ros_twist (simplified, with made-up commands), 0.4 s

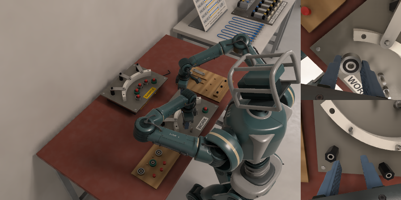R 489 -75 76, 0 0 -100, -49 87 0, 35. L 327 86 74, 0 1 -100, 78 -62 -1, 35. Base. Camera -215 813 1239, 51 -45 -74, -69 -72 -3

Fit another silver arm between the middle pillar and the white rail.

right_twist: {linear: {x: 0.080, y: -0.223, z: -0.015}, angular: {x: 0.00, y: 0.01, z: -0.33}}
right_gripper: {position: 0.035}
left_twist: {linear: {x: 0.058, y: -0.226, z: 0.001}, angular: {x: 0.00, y: 0.00, z: 0.00}}
left_gripper: {position: 0.000}
cmd_vel: {linear: {x: 0.000, y: 0.000}, angular: {z: 0.000}}
